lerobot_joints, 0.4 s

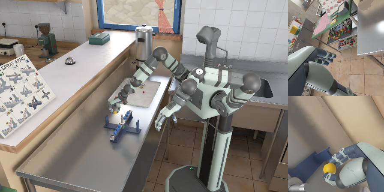R joints 140 -6 -4 104 16 -6 34, 562 -274 125, -1 -1 -100, 80 -60 0, 18, tips 12 23 104, 19 54 106, 5 53 105, -8 36 47. L joints 167 39 38 103 60 -24 -34, 494 268 354, 0 0 -100, -100 0 0, 81, tips 13 10 103, 18 -89 104, 3 -89 105, -11 -90 102. Torso joints 730. Base. Camera 975 1039 1005, -38 -79 -49, -90 43 0
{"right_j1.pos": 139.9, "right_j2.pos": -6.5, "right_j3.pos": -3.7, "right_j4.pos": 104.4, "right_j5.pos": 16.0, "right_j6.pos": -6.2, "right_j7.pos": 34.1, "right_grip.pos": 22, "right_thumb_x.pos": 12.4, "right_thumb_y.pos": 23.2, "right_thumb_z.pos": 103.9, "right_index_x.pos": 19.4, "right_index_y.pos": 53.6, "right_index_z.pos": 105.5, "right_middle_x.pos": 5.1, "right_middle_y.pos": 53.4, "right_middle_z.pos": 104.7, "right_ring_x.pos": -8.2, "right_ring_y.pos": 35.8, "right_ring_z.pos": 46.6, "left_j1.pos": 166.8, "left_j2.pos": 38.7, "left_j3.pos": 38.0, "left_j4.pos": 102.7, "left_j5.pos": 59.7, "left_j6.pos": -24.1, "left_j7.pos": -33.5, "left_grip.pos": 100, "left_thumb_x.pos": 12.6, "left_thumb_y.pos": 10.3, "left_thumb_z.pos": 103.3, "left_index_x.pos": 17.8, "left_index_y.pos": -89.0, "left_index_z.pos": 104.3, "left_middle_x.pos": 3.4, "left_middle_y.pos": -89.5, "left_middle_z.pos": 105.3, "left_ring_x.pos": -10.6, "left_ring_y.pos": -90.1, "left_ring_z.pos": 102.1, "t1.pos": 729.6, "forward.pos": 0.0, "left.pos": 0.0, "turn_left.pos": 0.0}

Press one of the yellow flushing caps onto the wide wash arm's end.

{"right_j1.pos": 132.9, "right_j2.pos": -13.0, "right_j3.pos": 5.3, "right_j4.pos": 89.1, "right_j5.pos": 23.5, "right_j6.pos": -15.3, "right_j7.pos": 37.4, "right_grip.pos": 4, "right_thumb_x.pos": 13.6, "right_thumb_y.pos": 32.9, "right_thumb_z.pos": 101.6, "right_index_x.pos": 18.7, "right_index_y.pos": 48.3, "right_index_z.pos": 104.1, "right_middle_x.pos": 5.0, "right_middle_y.pos": 48.8, "right_middle_z.pos": 103.1, "right_ring_x.pos": -8.2, "right_ring_y.pos": 35.4, "right_ring_z.pos": 46.9, "left_j1.pos": 166.8, "left_j2.pos": 38.7, "left_j3.pos": 38.0, "left_j4.pos": 102.8, "left_j5.pos": 59.7, "left_j6.pos": -24.0, "left_j7.pos": -33.4, "left_grip.pos": 100, "left_thumb_x.pos": 12.6, "left_thumb_y.pos": 10.3, "left_thumb_z.pos": 103.3, "left_index_x.pos": 17.8, "left_index_y.pos": -89.0, "left_index_z.pos": 104.3, "left_middle_x.pos": 3.4, "left_middle_y.pos": -89.5, "left_middle_z.pos": 105.3, "left_ring_x.pos": -10.6, "left_ring_y.pos": -90.1, "left_ring_z.pos": 102.1, "t1.pos": 730.2, "forward.pos": 0.0, "left.pos": 0.0, "turn_left.pos": 0.0}
